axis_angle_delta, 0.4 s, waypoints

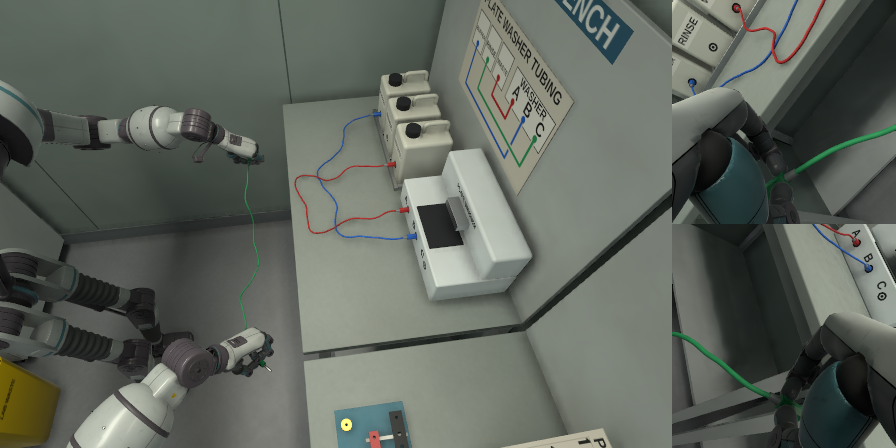R 566 -308 830, 21 -25 -95, 78 63 0, 0, tips 25 43 133, 27 71 136, 9 56 79. L 583 403 856, 7 30 -95, -98 19 -1, 0, tips 24 -43 133, 27 -71 135, 9 -56 79. Base. Camera 721 -618 1894, 10 55 -83, 98 -18 -1

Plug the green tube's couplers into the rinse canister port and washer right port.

right position: 1.4 -2.7 11.6; rotation: 0.06 0.01 -1.00 2.5; thumb: 0.2 1.5 -0.7; index: 0.3 -1.6 -1.0; middle: 0.0 0.0 0.0
left position: 1.3 0.6 10.5; rotation: 0.01 0.02 -1.00 5.8; thumb: 0.2 -1.5 -0.7; index: 0.3 1.6 -1.0; middle: 0.0 0.0 0.0
base: 0.0 0.0 0.0
